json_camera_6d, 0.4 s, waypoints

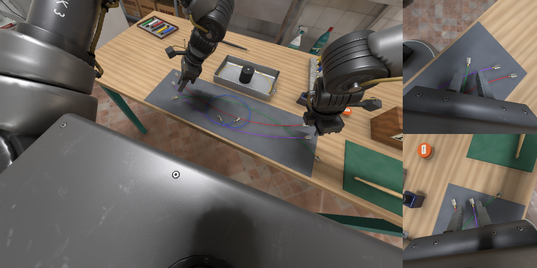R 405 -20 473, 47 39 79, 2 89 -45, 30. L -89 -205 568, -47 43 77, -9 -89 44, 30. Base. Camera 486, 0 -45 -89
{"right": {"position": [0.405, -0.020, 0.473], "rotation": [0.884, -0.229, -0.408, 0.024, 0.893, -0.450], "gripper": 0.030}, "left": {"position": [-0.089, -0.205, 0.568], "rotation": [-0.879, -0.136, -0.458, -0.093, -0.892, 0.443], "gripper": 0.030}, "base": [0.000, 0.000, 0.000]}

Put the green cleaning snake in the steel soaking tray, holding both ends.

{"right": {"position": [0.410, -0.014, 0.484], "rotation": [0.884, -0.231, -0.407, 0.026, 0.893, -0.450], "gripper": 0.026}, "left": {"position": [-0.089, -0.205, 0.568], "rotation": [-0.879, -0.138, -0.456, -0.090, -0.892, 0.444], "gripper": 0.030}, "base": [0.000, 0.000, 0.001]}
